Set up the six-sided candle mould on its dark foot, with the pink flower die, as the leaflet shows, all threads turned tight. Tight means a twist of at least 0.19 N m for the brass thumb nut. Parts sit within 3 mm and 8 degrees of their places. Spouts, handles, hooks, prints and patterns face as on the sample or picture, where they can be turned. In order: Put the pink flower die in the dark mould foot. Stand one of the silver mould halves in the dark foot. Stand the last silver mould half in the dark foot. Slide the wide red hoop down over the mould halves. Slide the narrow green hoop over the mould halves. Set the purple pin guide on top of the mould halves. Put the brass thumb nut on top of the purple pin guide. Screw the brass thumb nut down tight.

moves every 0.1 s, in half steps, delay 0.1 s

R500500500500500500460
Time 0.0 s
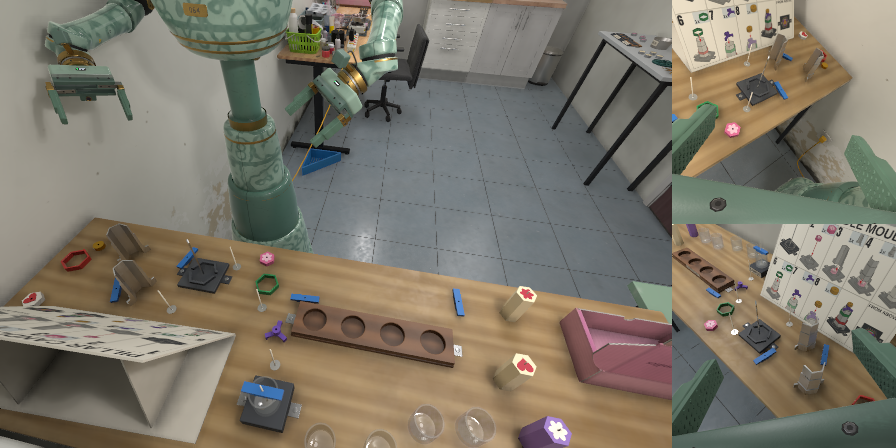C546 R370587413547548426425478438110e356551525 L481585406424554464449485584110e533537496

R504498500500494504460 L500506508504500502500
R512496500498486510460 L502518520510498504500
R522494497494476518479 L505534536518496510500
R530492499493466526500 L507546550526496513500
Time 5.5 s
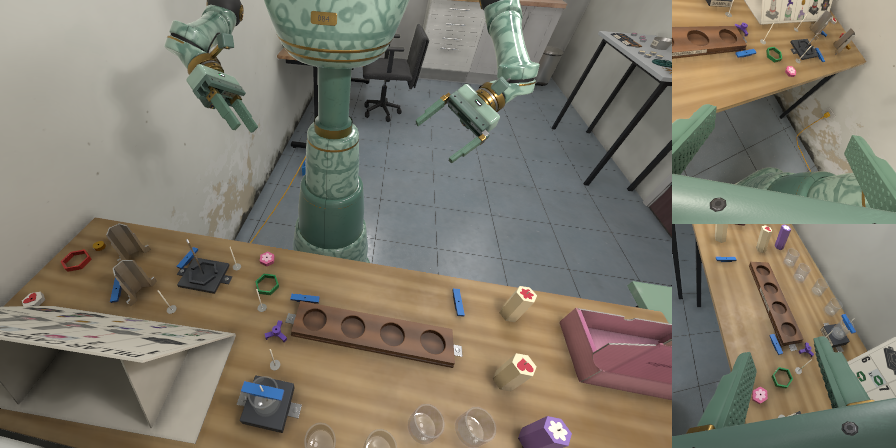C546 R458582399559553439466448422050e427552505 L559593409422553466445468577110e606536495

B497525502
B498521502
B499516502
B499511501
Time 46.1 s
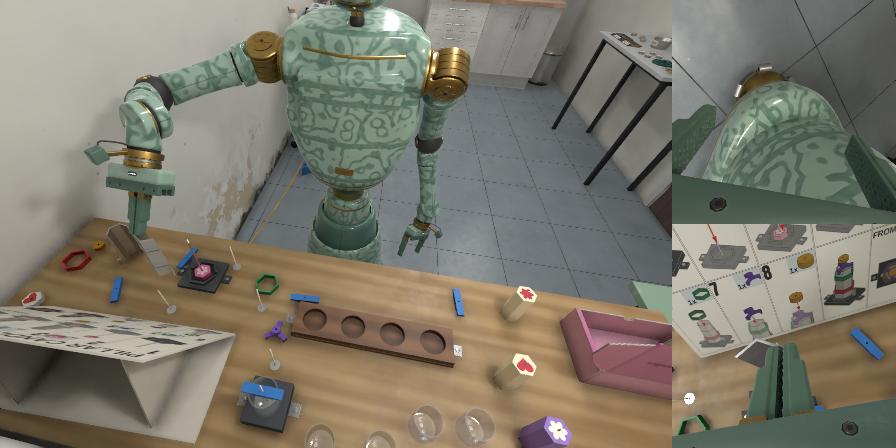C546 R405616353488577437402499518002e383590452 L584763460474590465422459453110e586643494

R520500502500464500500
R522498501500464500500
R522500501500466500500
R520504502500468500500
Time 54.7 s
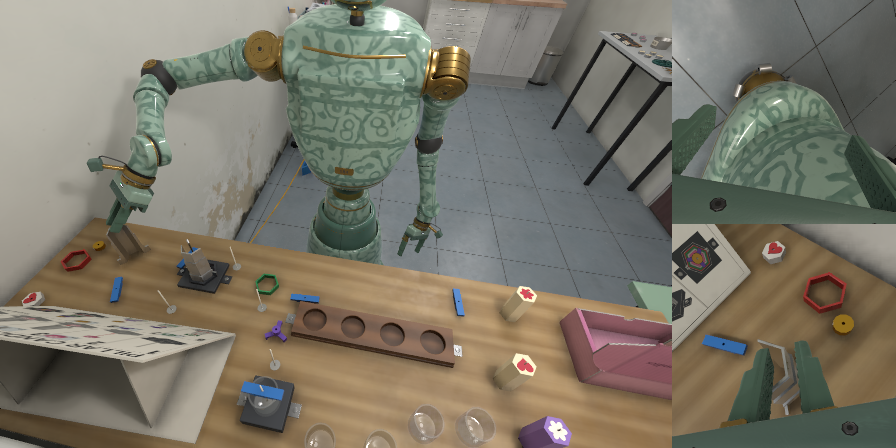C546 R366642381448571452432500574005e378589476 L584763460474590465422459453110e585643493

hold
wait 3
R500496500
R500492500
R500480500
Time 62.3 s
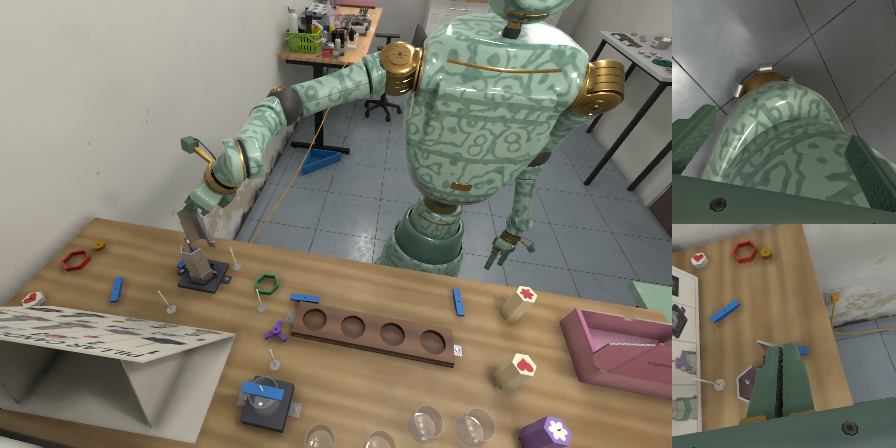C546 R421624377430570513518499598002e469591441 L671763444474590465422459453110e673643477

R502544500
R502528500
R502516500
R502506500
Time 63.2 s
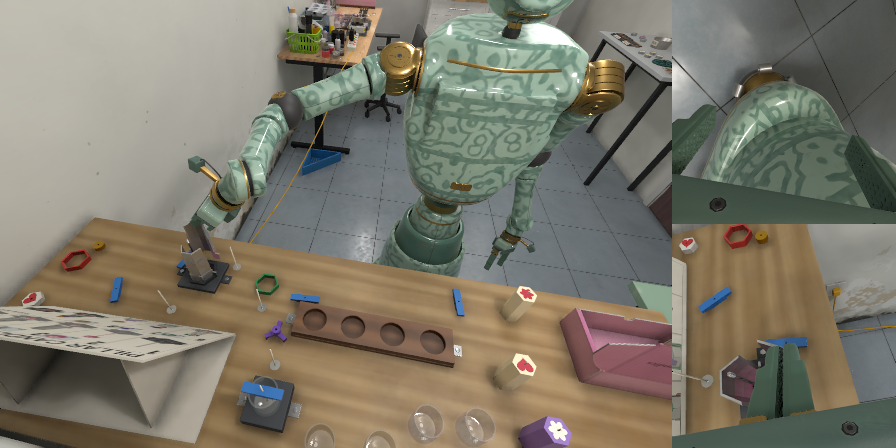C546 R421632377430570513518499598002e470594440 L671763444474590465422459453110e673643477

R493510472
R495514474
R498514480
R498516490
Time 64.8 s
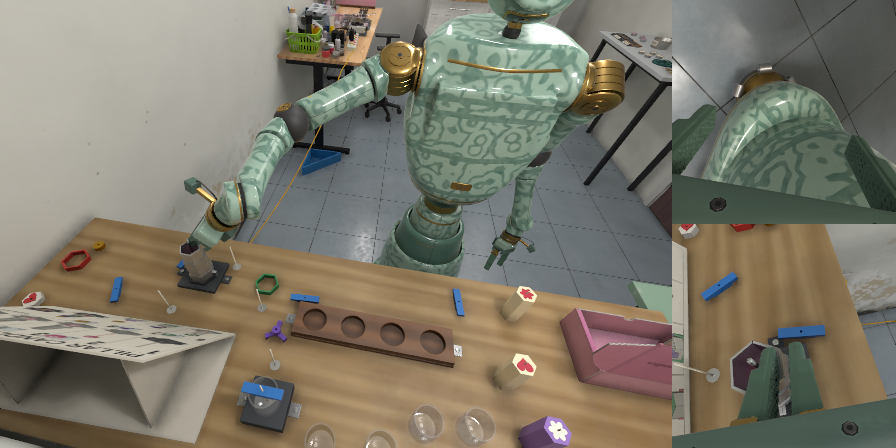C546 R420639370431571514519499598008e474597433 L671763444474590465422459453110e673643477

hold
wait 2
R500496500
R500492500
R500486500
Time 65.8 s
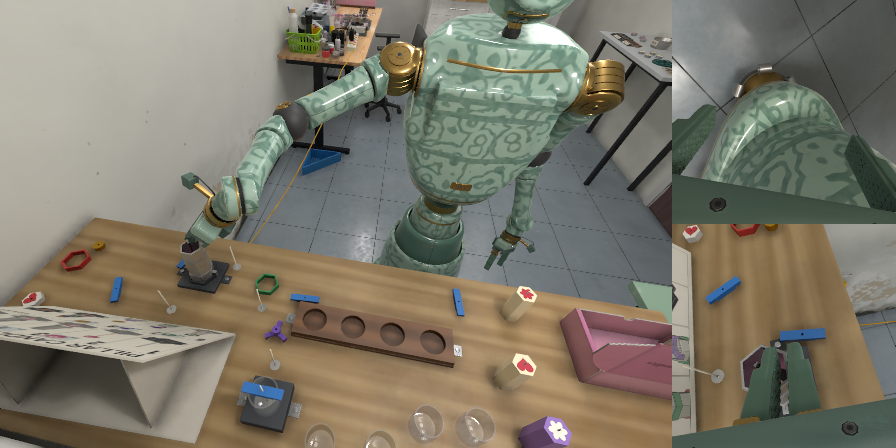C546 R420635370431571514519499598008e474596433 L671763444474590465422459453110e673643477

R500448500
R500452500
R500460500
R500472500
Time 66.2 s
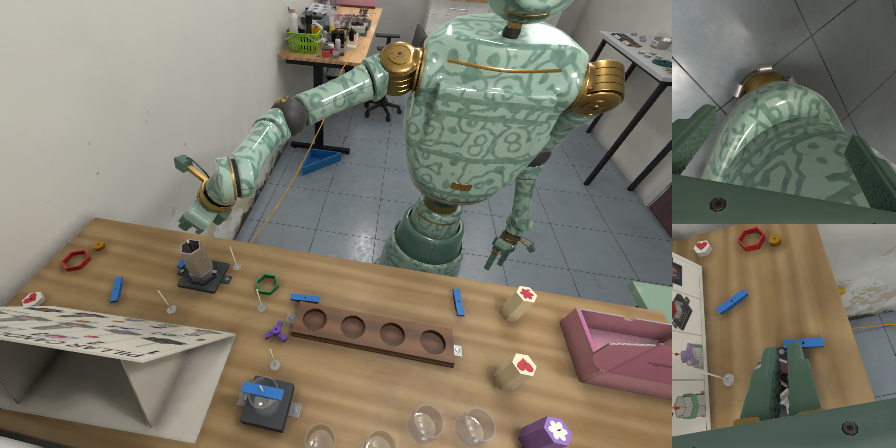C546 R420625370431571514519499598008e473593433 L671763444474590465422459453110e673643477

R500482502
hold
R500496500
hold
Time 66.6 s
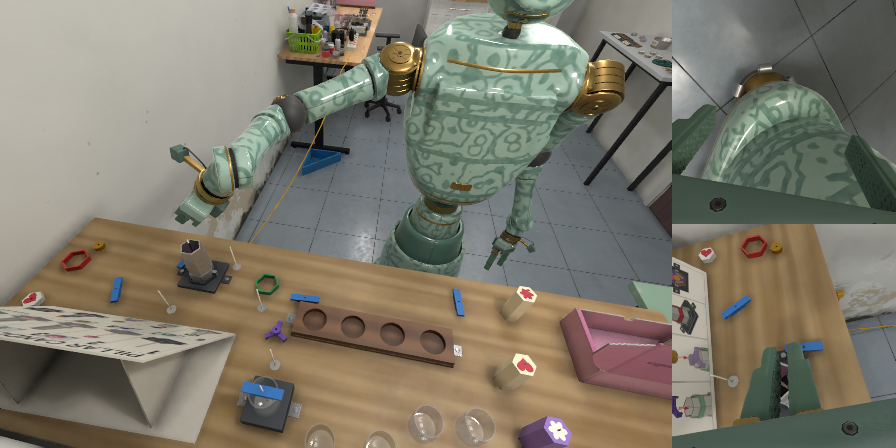C546 R419620370431571514519499598008e473591432 L671763444474590465422459453110e673643477

hold
hold
B500497500
B500491500
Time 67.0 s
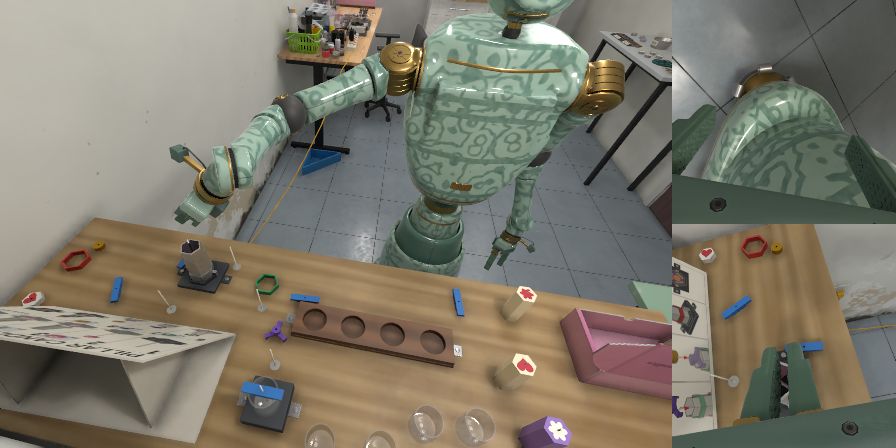C546 R419620370431571514519499598008e472591432 L671763444474590465422459453110e672643477

B500483500
B500477500
B500471501
B500466501
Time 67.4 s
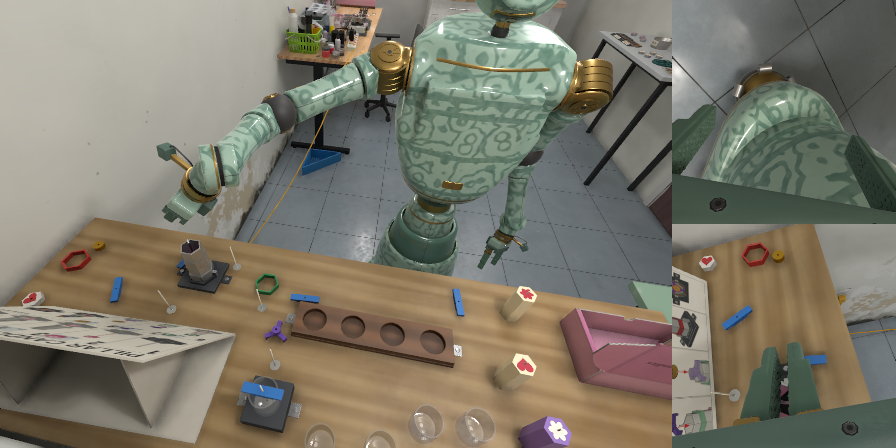C546 R410620372431571514519499598008e463591434 L661763446474590465422459453110e663643479

B500461501
B500456500
B500453500
B500450501
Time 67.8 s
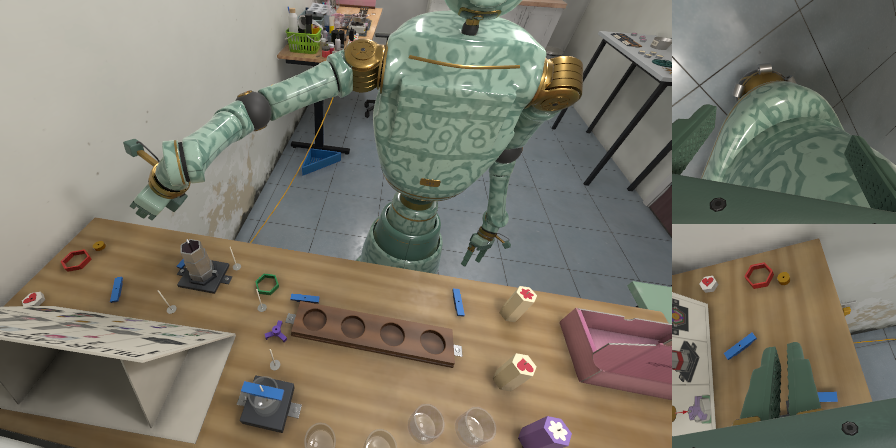C546 R395620374431571514518499598008e450591436 L646763449474590465422459453110e650643482

B500448501
B500447501
B500447501
B500449501
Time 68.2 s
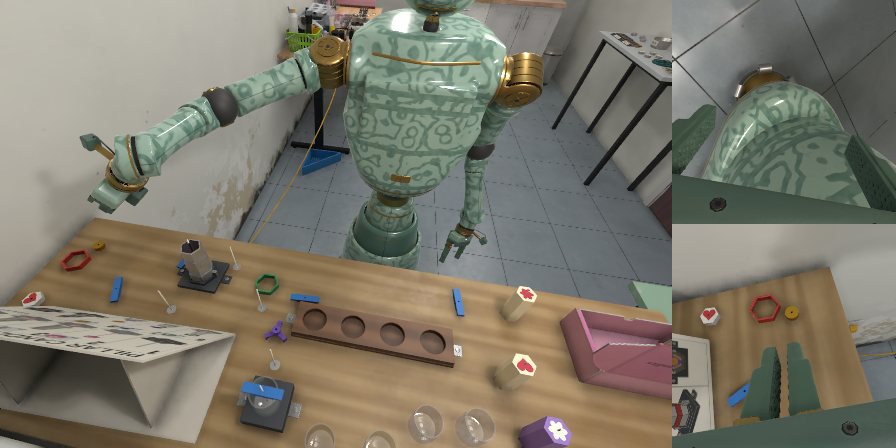C546 R373620378431571514518499598008e428591440 L624763453474590465422459453110e628643486

B500451500
B500454500
B500456501
B500461501
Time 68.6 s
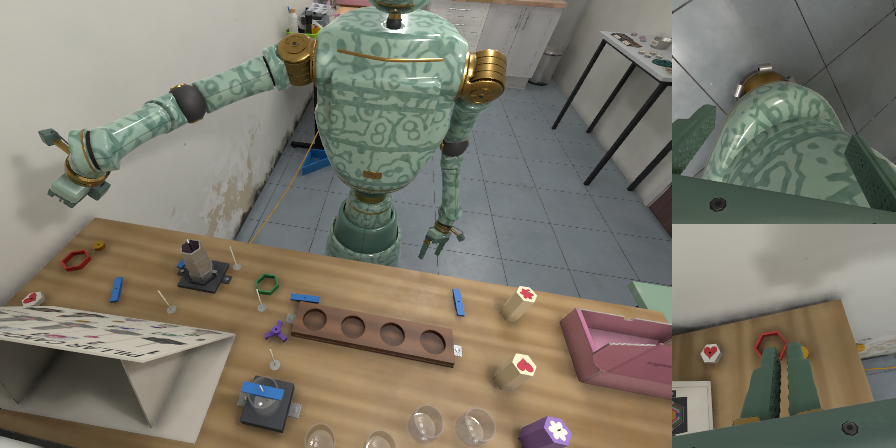C546 R352620381431571513518499598008e407591444 L603763457474590465422459453110e607643490

B500466501
B500472500
B500478500
B500484500
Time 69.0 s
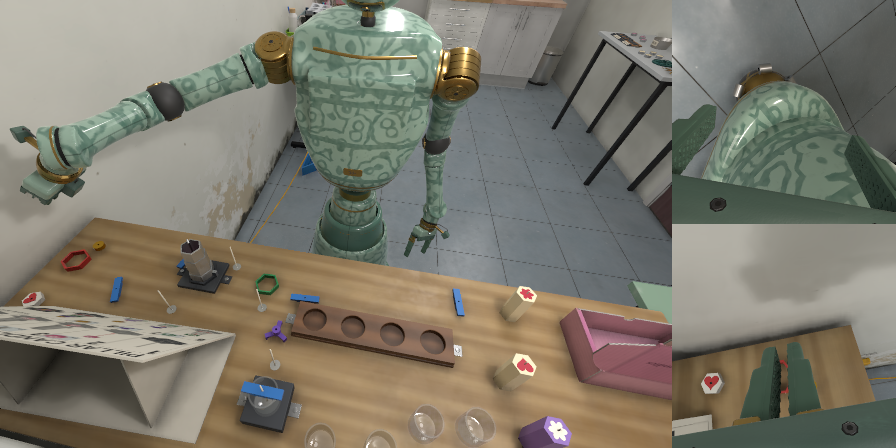C546 R338620383431571513518499598008e392591446 L589763459474590465422459452110e592643493

B500491500
hold
R504498500
hold
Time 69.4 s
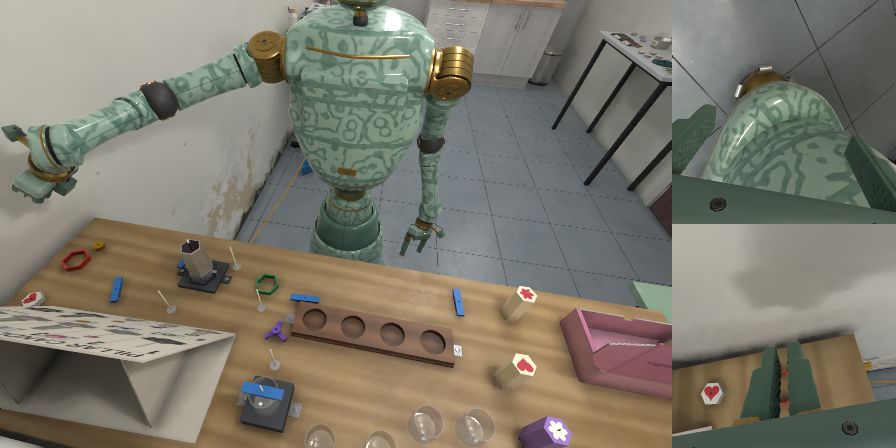C546 R335620384431571513518499598008e388591447 L586763460474590465422459452110e588643493

hold
hold
R500506498500498500500
R500514496500494500500
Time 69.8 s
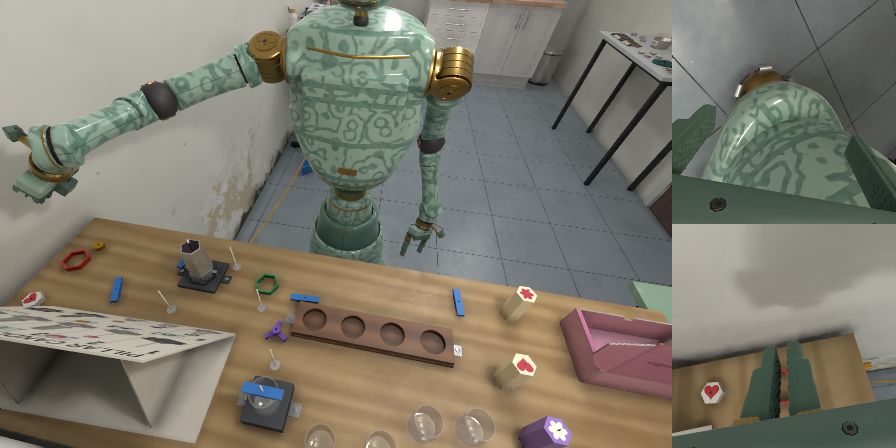C546 R335621384431571513518499598008e388591447 L586763460474590465422459452110e588643493

R498528492500486498500
R494542486500480496500
R494558480500476496500
R493570478498470496540
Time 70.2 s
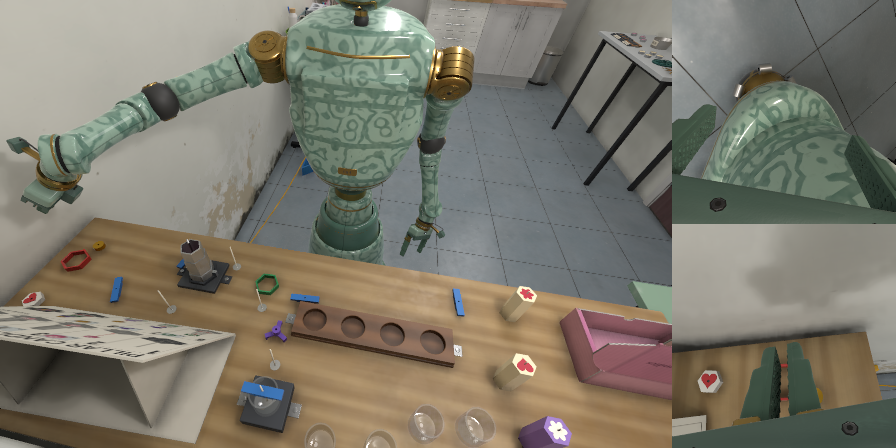C546 R334628381431573506506498600008e387593449 L586763460474590465422459452110e588643493

R493576476498466494540
R493578478500466494540
R495578478500470494527
R496572482500476496500
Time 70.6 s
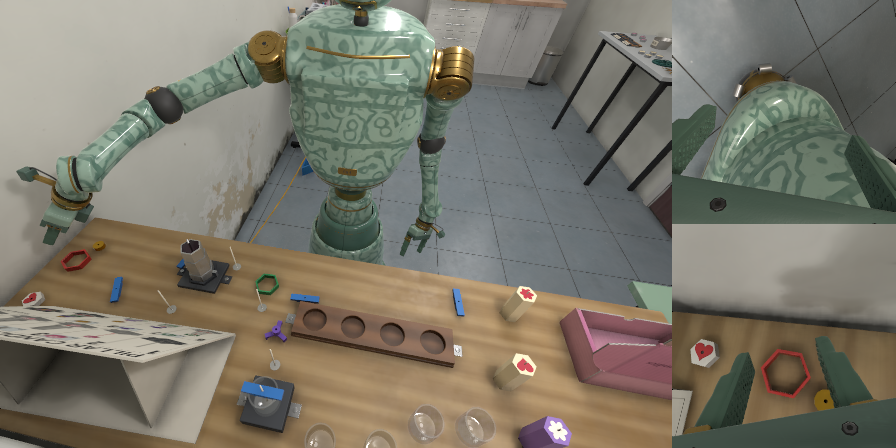C546 R333647376436576488480499598071e388598451 L586763460474590465422459452110e588643493

R498558488498484498500
R500546494498488498500
R500530496
R500518498
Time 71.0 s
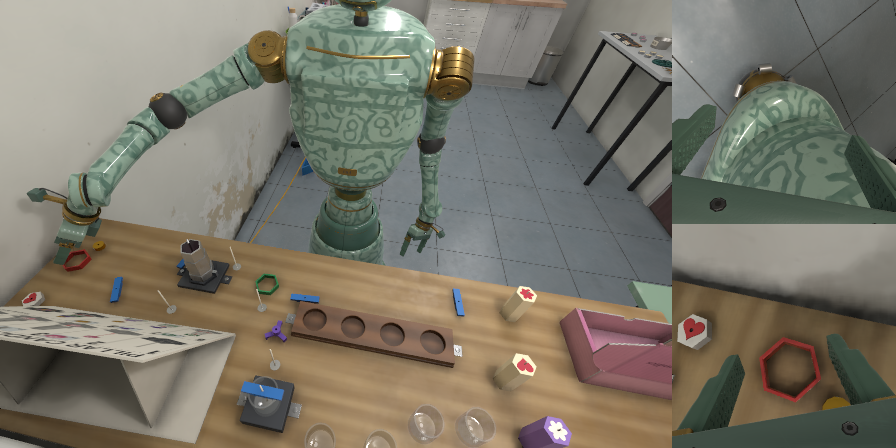C546 R332657374438577482472500596071e389601451 L586763460474590465422459452110e588643493

R500508500
hold
hold
R502504500
R502512500
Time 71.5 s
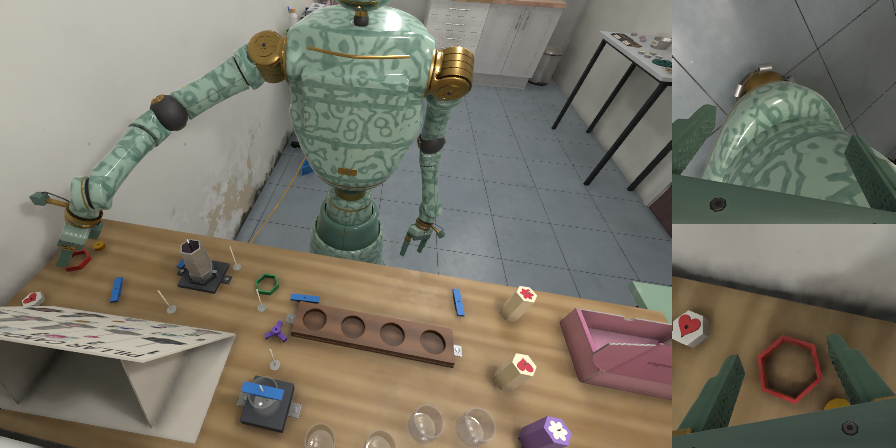C546 R332659374438577482472500596071e390602451 L586763460474590465422459452110e588643493

R502520500
R502524500502500500500
R502524500
R500522500
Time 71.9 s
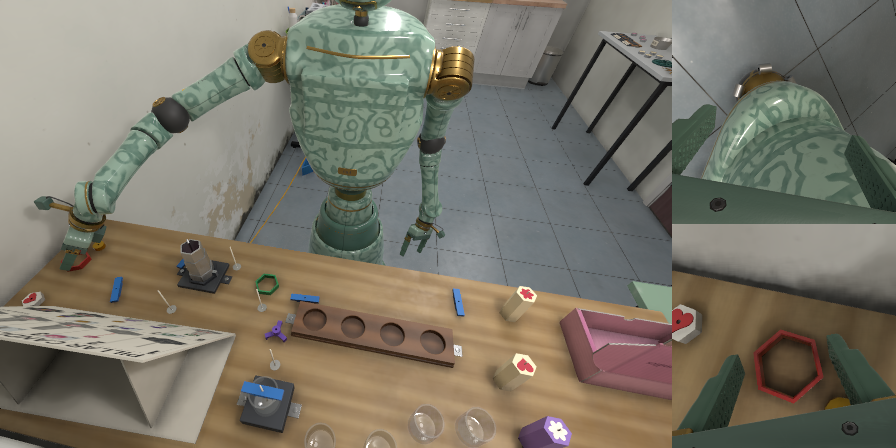C546 R333663374439577482472499596071e391603449 L586763460474590465422459452110e588643493

R500516502
R502508502
R500502500
R500500500
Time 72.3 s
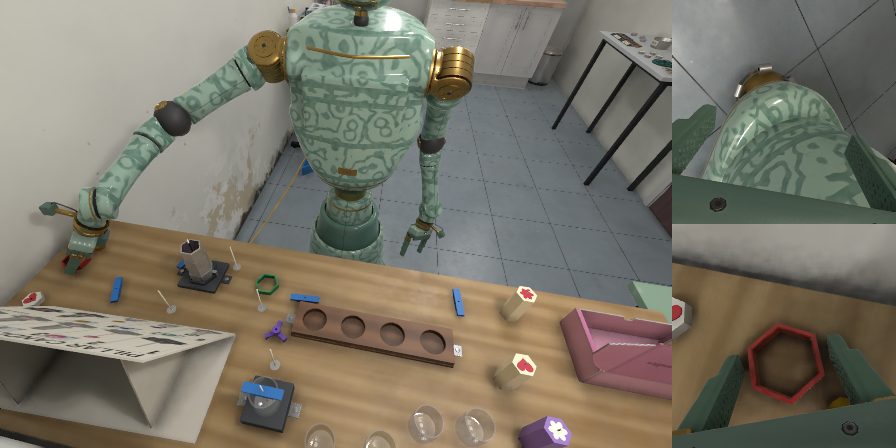C546 R333666374439577482472499596071e392605449 L586763460474590465422459452110e588643493

hold
R500500502500500500475
hold
R500498500
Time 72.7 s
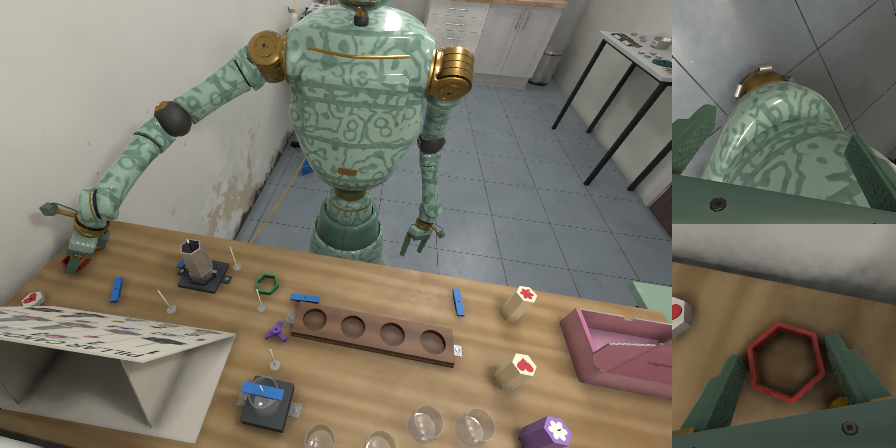C546 R333667374439577482472499596056e392605448 L586763460474590465422459452110e588643493

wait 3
R500496500
R500492500
R502480500
R504468500500498500500
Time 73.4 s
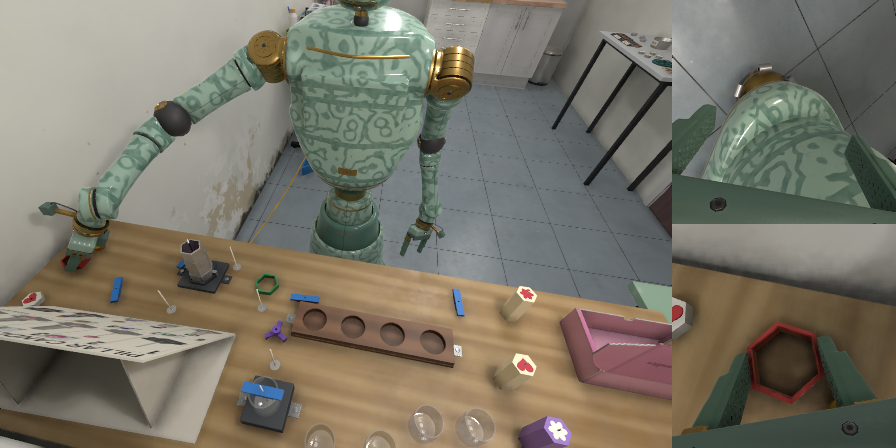C546 R333666374439577482472499596056e392604448 L586763460474590465422459452110e588643493

R514460500500492500500
R524456497500486500500
R536458495500480500500
R548462493500474498500
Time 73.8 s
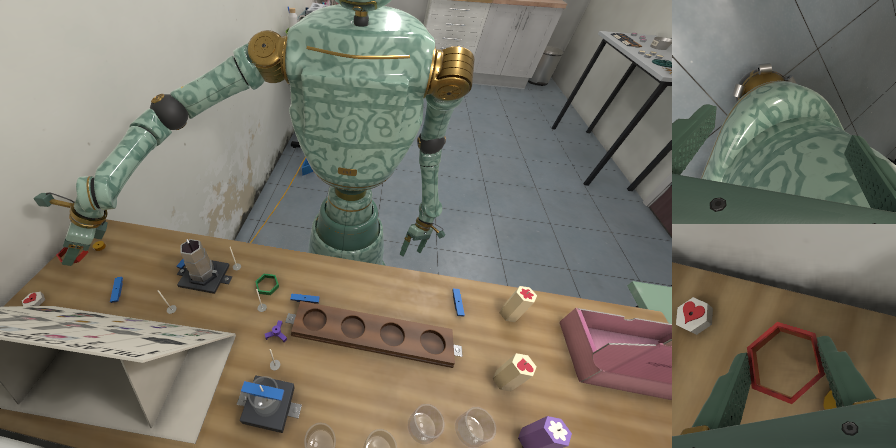C546 R336658373439577479466499594056e388601453 L586763460474590465422459452110e588643493

R558466489500468498500
R562470489500466500500
R568472488500464500500
R568472488500464498500
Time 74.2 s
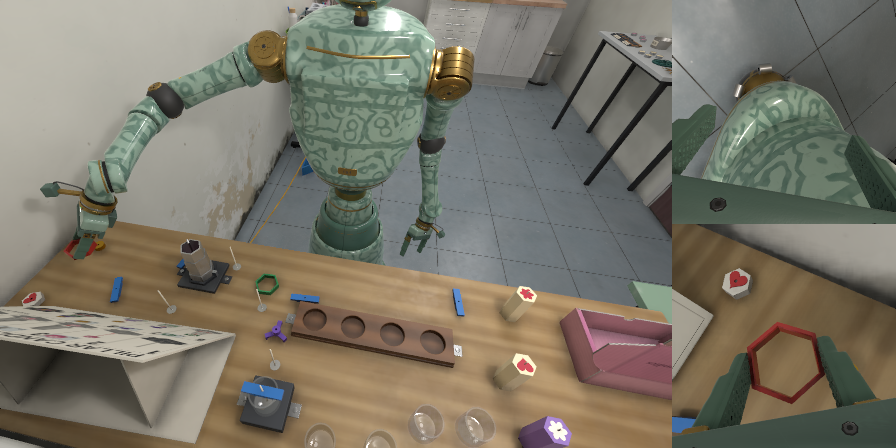C546 R349650371447577465444499583056e384596463 L586763460474590465422459452110e588643493

R568472490500464498500
R568472490500464500500
R568472490500462500500
R568472488500462498500
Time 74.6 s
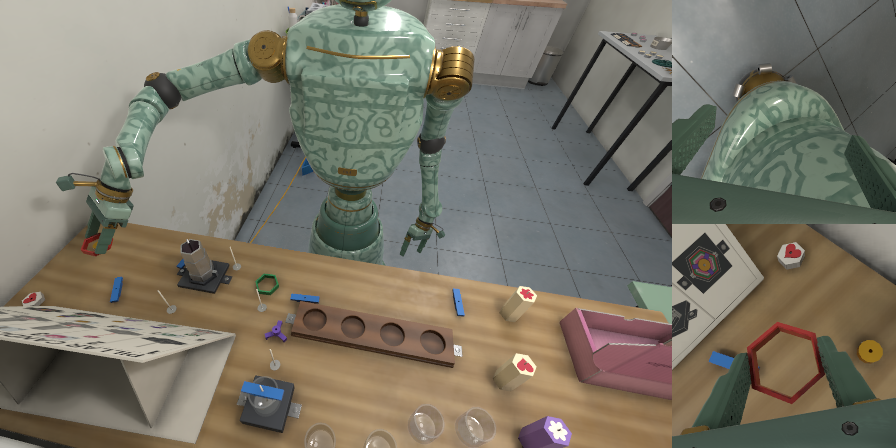C546 R362644369456577453426499567056e382593467 L586763460474590465422459452110e588643493

R568472490500464498500
R568472490500464500500
R568472492500464500500
R568472492500464500500
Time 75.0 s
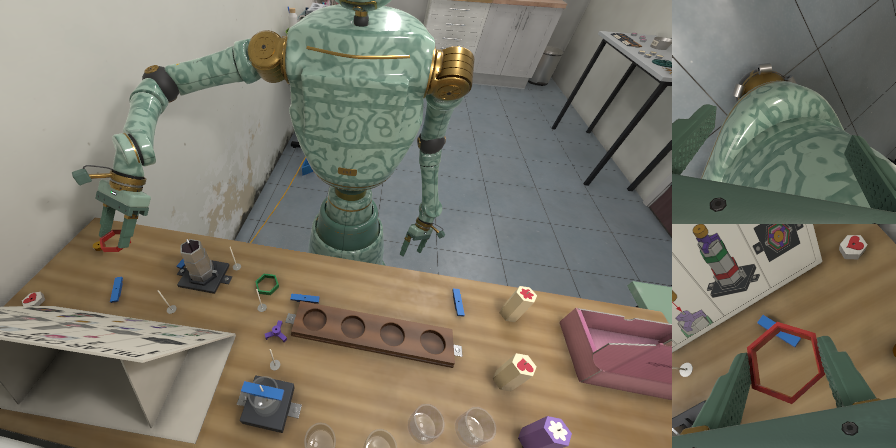C546 R377639367471577443410499544056e381590470 L586763460474590465422459452110e588643493

R568474492500464500500
R568472492500464500500
R568472492500464498500
R568472494500464498500
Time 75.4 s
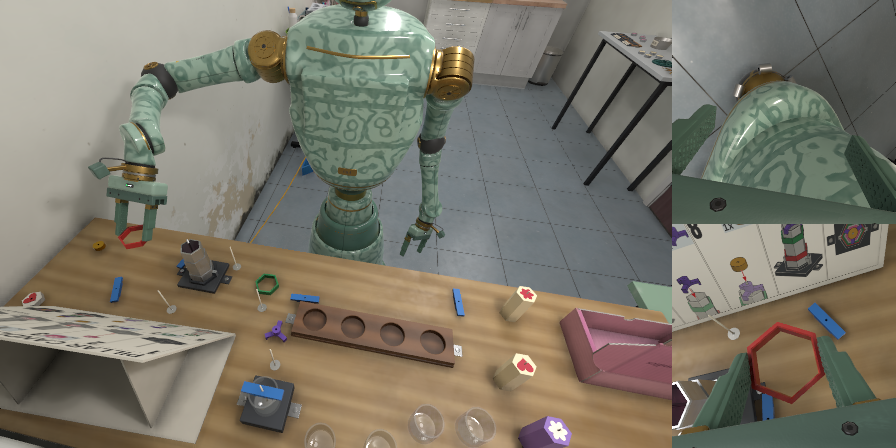C546 R393632366489577437401499516056e381588470 L586763460474590465422459452110e588643493

R568472494500464500500
R568472494500464500500e502494484
R568474494500466500500
R566478494500466500500
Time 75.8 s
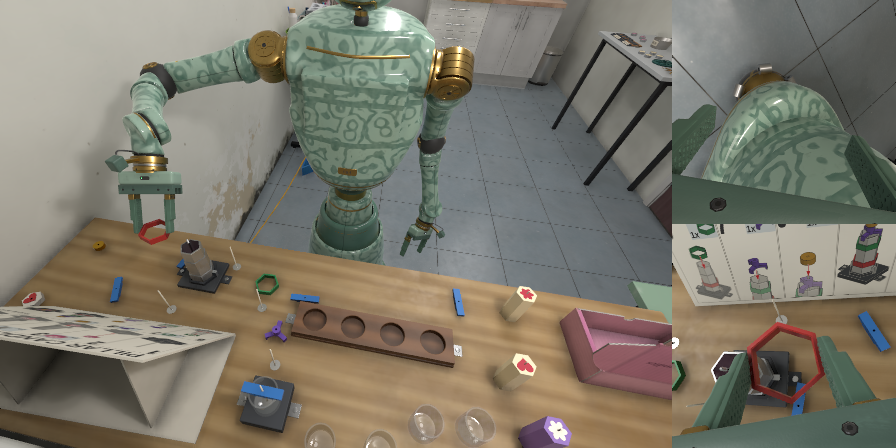C546 R408626364506577437401499489056e381588467 L586763460474590465422459452110e588643493

R556492497500472498500
R544504497500478498500
R530520499500484500500
R518532500500490500500
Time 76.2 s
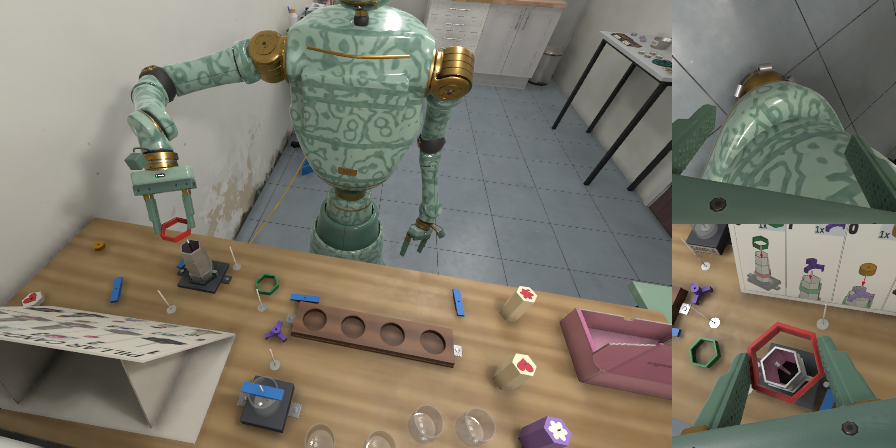C546 R418625364518577439404500471056e382589464 L586763460474590465422459452110e588643493

R508536500500496500500
R502534502
R500524502
R500514500
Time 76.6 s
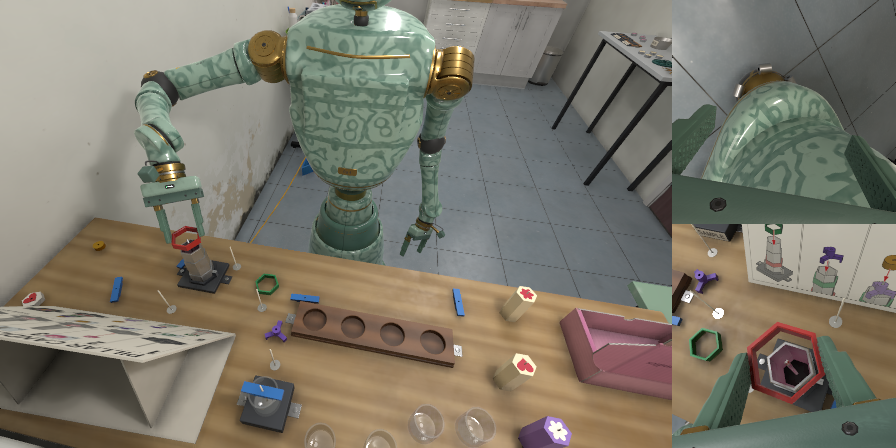C546 R421633364521577440406499466056e382592464 L586763460474590465422459452110e588643493

hold
hold
R500500502
hold
hold
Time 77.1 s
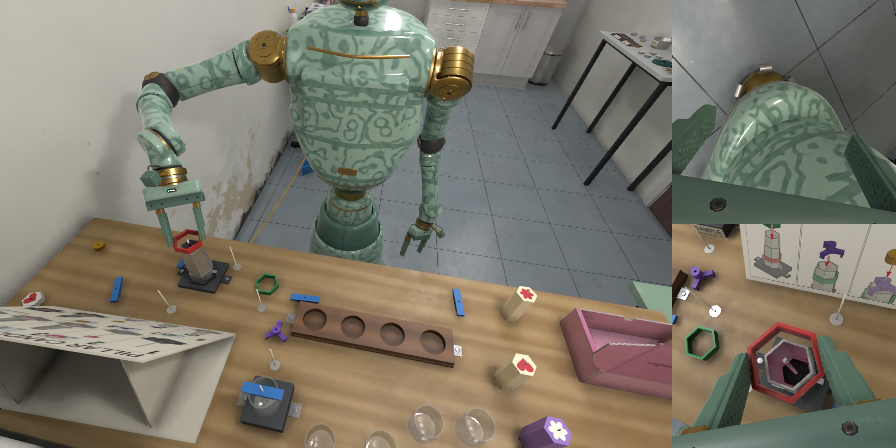C546 R421634364521577440406499467056e382592464 L586763460474590465422459452110e588643493

hold
R500502500
R500508500
R500518500
R500528500
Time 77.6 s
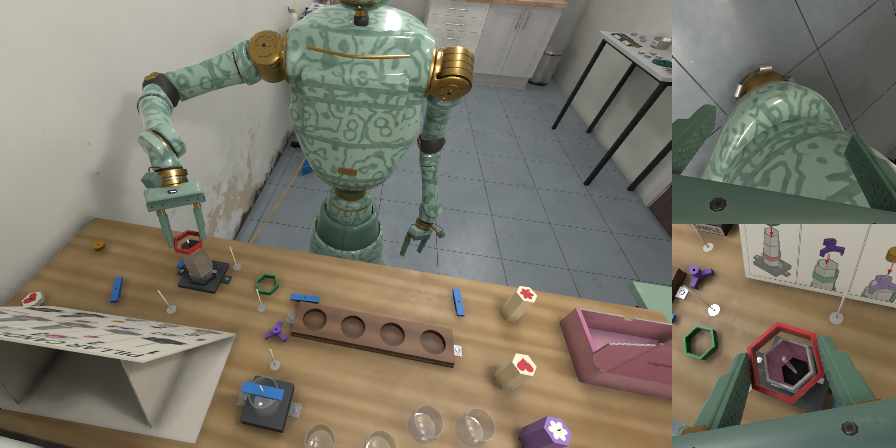C546 R421636364521577440406500467056e383593464 L586763460474590465422459452110e588643493

R500538500500498500500
R500546500
R500550500500500500500
R500550500
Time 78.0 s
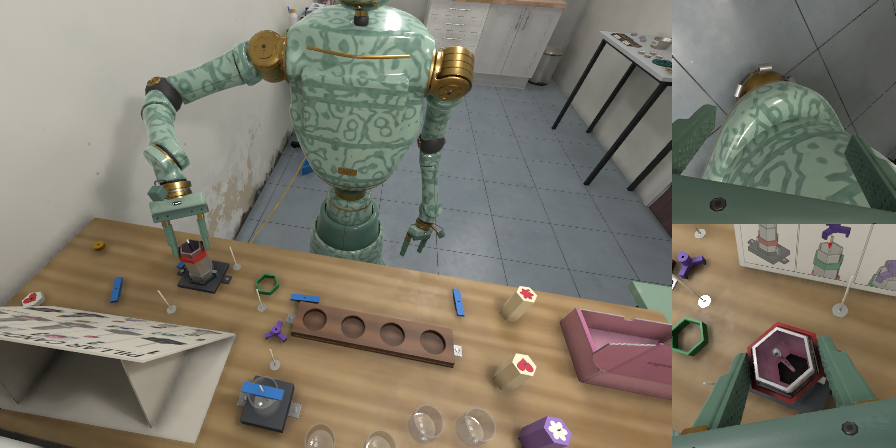C546 R421645363521577440406500466056e384597464 L586763460474590465422459452110e588643493

R500550502
R498562502
R498564500
R500558502
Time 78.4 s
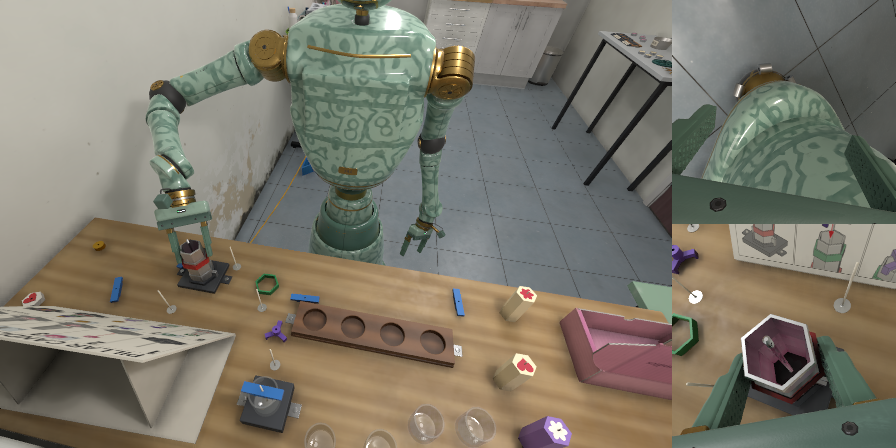C546 R421650363521576438406499466056e384598464 L586763460474590465422459453110e588643493

R500552502
R500548502
R500544502
R500538502
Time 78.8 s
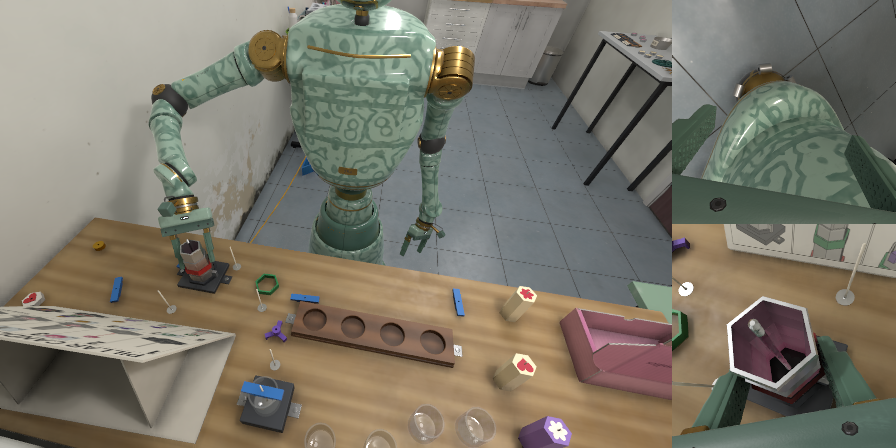C546 R421656363521576438406499466056e385601464 L586763460474590465422459453110e588643493

hold
hold
R500528502
hold
R500530502
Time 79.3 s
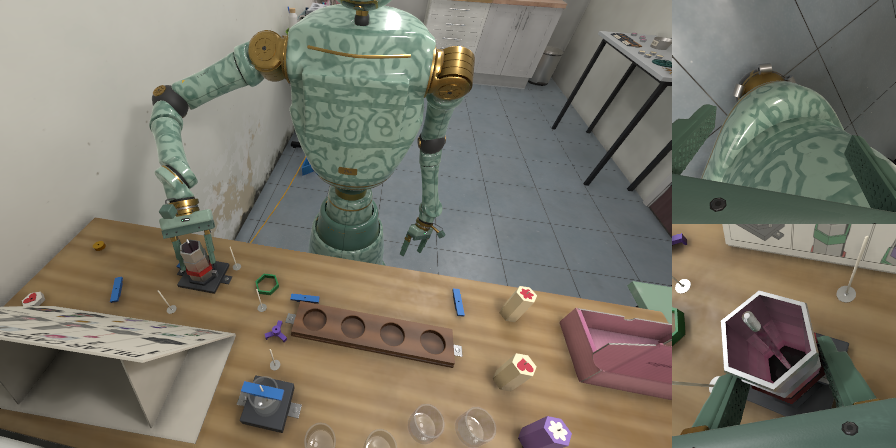C546 R421656363521576438406499466056e385601464 L586763460474590465422459453110e588643493

R500528500
R500528500
hold
hold
R500514500
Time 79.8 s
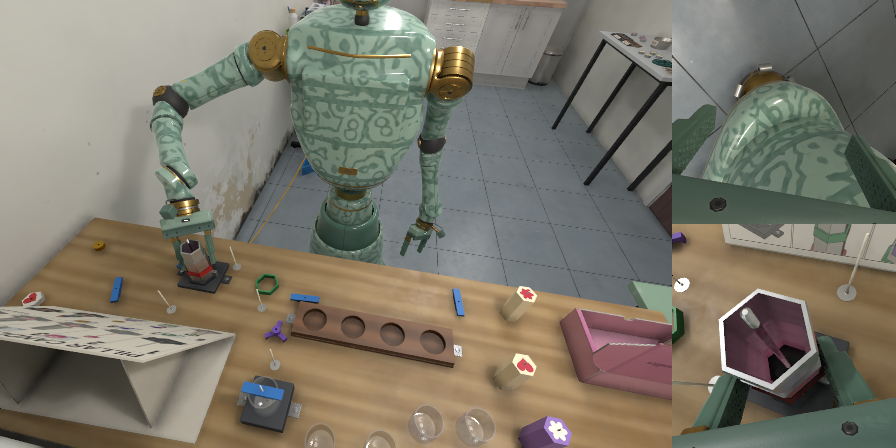C546 R421657364521576439406499466056e385601464 L586763460474590465422459453110e588643493

R500504500506500500513
R500500500
hold
hold
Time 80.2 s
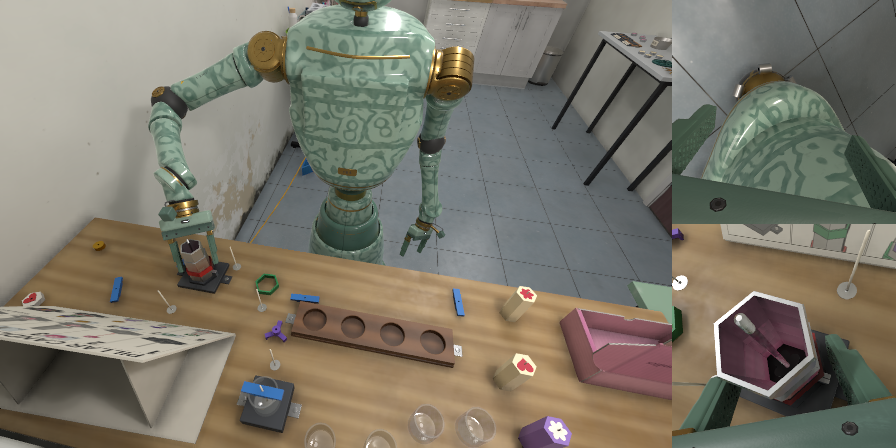C546 R421657363521577440406500466069e385601463 L586763460474590465422459452110e588643493

hold
hold
R500498502
R500492502
R500482500
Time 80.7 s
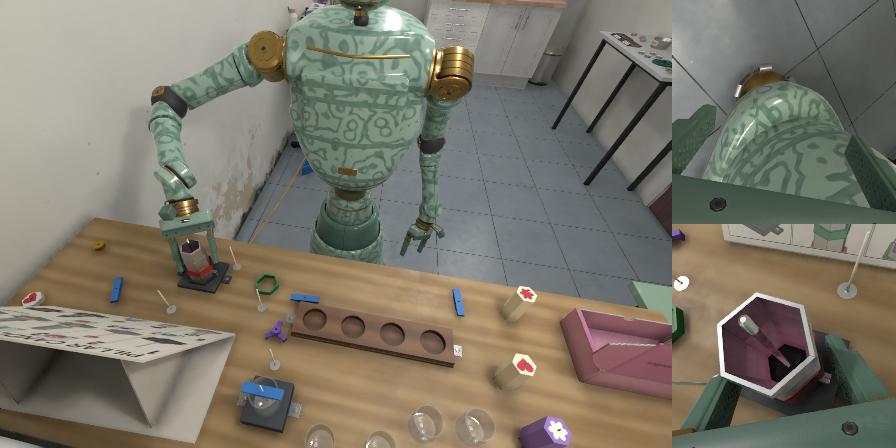C546 R421656364521578441406500466069e385601464 L586763460474590465422459452110e588643493

R500470500
R500456500
R500442500
R500430500
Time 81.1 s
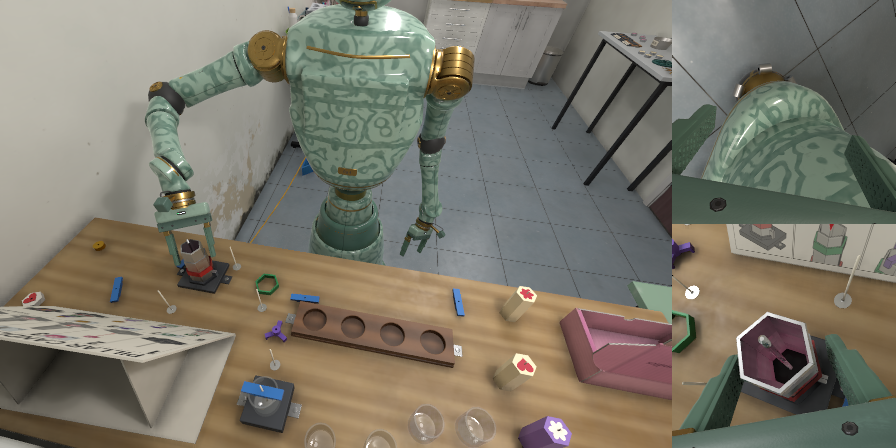C546 R421647364521578440406500466069e384597464 L586763460474590465422459452110e588643493

R500422500
R502420500500502500500
R506426500500504500500
R514436498498508500500
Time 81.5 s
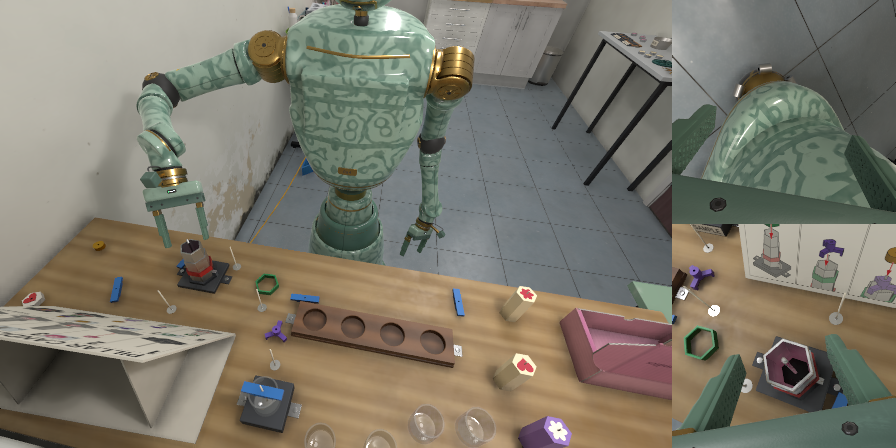C546 R421632364520578440406500467069e383593464 L586763460474590465422459452110e588643493

R524452493498516500500
R534470491498524500500
R542486491498528498497
R548496491498532498500
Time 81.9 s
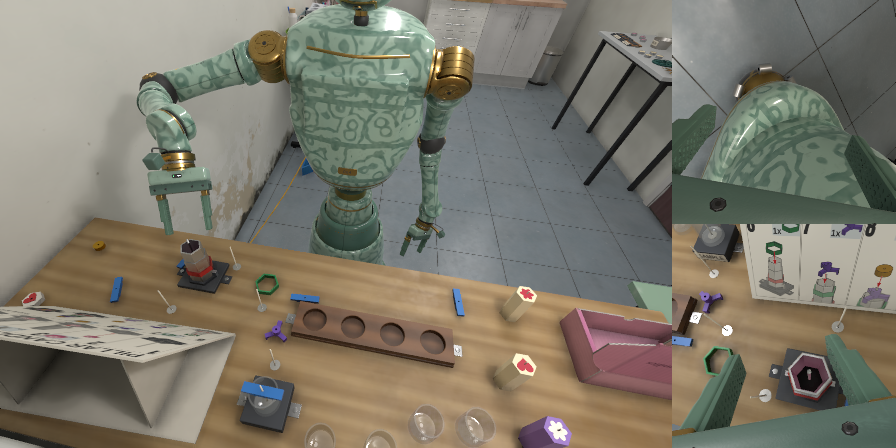C546 R428623362510576436401499483067e384592458 L586763460474590465422459452110e588643493

R552502491498536500500
R552504491496538500500
R552504491496538500500
R552506491496536500500
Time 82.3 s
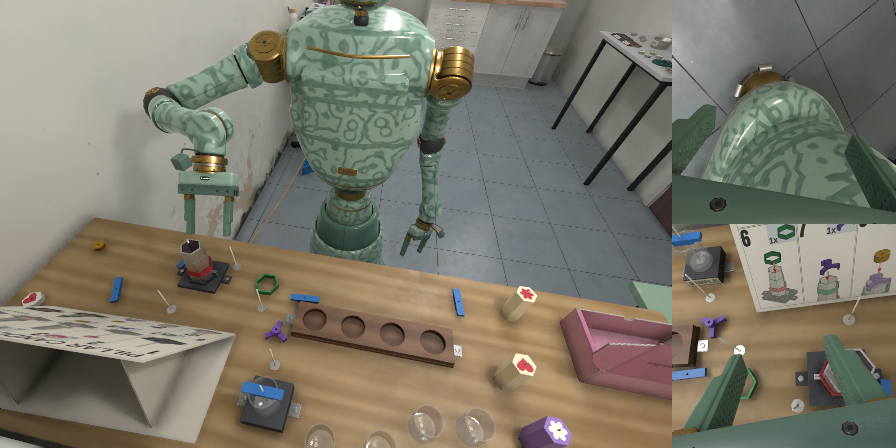C546 R437624360495575434400499507066e389596448 L586763460474590465422459452110e588643493

R552506493496536500500
R552508493498538500500
R550508493498538500500
R550510495496538502500
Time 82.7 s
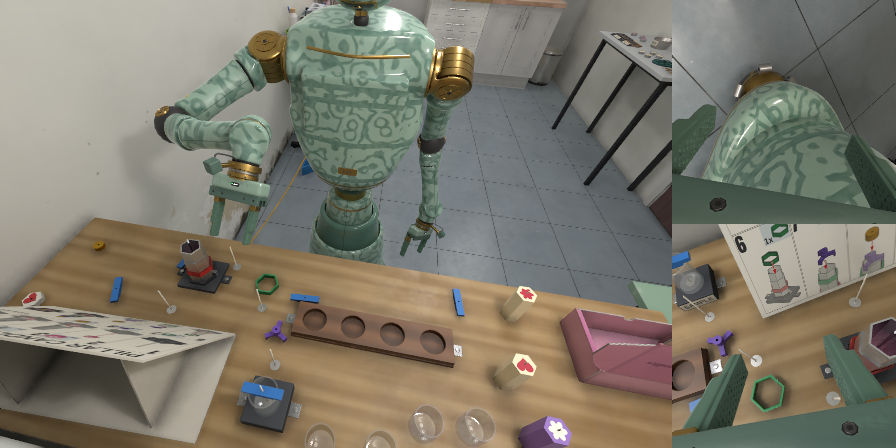C546 R449625358477573436406499534066e400601433 L586763460474590465422459452110e588643493

R548512495496534502500
R540520495498528502500
R530532497498524500500
R520546500498516500500
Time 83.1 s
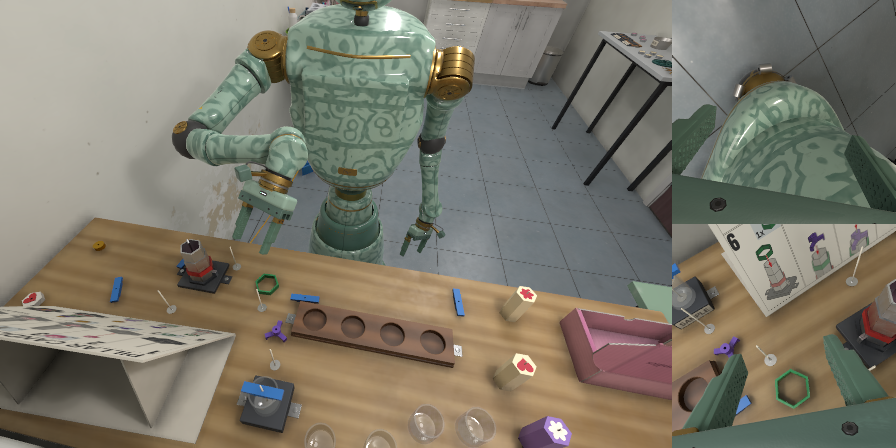C546 R458629357461571442416499555066e414604421 L586763460474590465422459452110e588643493

R512556500498510500500
R506564502
R502570502
R500568500
